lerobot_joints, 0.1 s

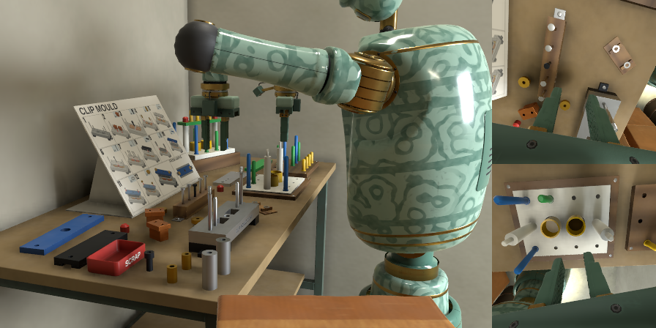R joints 100 44 -85 123 131 -115 97, 412 -159 974, 0 1 -100, 34 -94 0, 27. L joints 116 39 -101 111 132 -102 21, 461 157 991, 1 0 -100, -99 -17 -1, 34. Torso joints 277. Base. Camera -177 1209 1198, 45 -87 -20, -88 -47 1
{"right_j1.pos": 100.5, "right_j2.pos": 43.7, "right_j3.pos": -85.2, "right_j4.pos": 122.7, "right_j5.pos": 131.1, "right_j6.pos": -115.0, "right_j7.pos": 97.3, "right_grip.pos": 24, "left_j1.pos": 115.6, "left_j2.pos": 39.3, "left_j3.pos": -101.2, "left_j4.pos": 111.0, "left_j5.pos": 132.1, "left_j6.pos": -101.8, "left_j7.pos": 21.3, "left_grip.pos": 31, "t1.pos": 277.0, "forward.pos": 0.0, "left.pos": 0.0, "turn_left.pos": 0.0}

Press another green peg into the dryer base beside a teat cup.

{"right_j1.pos": 99.1, "right_j2.pos": 50.0, "right_j3.pos": -83.4, "right_j4.pos": 118.7, "right_j5.pos": 131.5, "right_j6.pos": -117.4, "right_j7.pos": 88.3, "right_grip.pos": 24, "left_j1.pos": 115.7, "left_j2.pos": 39.3, "left_j3.pos": -101.2, "left_j4.pos": 110.9, "left_j5.pos": 132.2, "left_j6.pos": -101.8, "left_j7.pos": 21.3, "left_grip.pos": 31, "t1.pos": 277.0, "forward.pos": -0.1, "left.pos": 0.0, "turn_left.pos": 0.0}
